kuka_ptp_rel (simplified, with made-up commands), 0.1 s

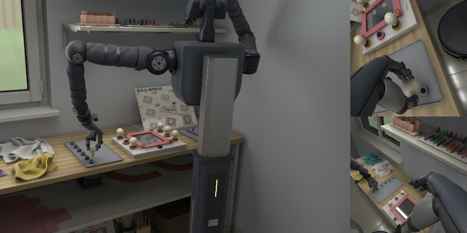R joints 104 28 -33 113 -68 97 -109, 287 -28 1459, -33 38 -87, 76 65 0, 96, tips 15 -12 123, 21 106 124, 4 106 125, -13 107 122, -28 104 102. L joints 2 99 -64 103 139 -21 -99, 241 491 846, -12 21 -97, -50 83 24, 29, tips 15 -24 124, 23 -68 125, 6 -69 125, -10 -40 63, -21 -39 57. Torso joints 799. Base. Camera -1414 618 1503, 91 -30 -28, -30 -95 5

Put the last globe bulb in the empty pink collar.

R: PTP_REL {A1 0.09, A2 -0.12, A3 -0.08, A4 -0.03, A5 -0.05, A6 -0.02, A7 0.07}
L: PTP_REL {A1 -3.70, A2 0.01, A3 4.42, A4 1.56, A5 -5.51, A6 2.02, A7 9.03}
L: GRIP(14.5)
L: SET_thumb({thumb_x 0.0, thumb_y 2.2, thumb_z 1.8})
L: SET_ring({ring_x 0.0, ring_y 0.1, ring_z -1.3})
L: SET_little({little_x 0.1, little_y -1.0, little_z -0.2})
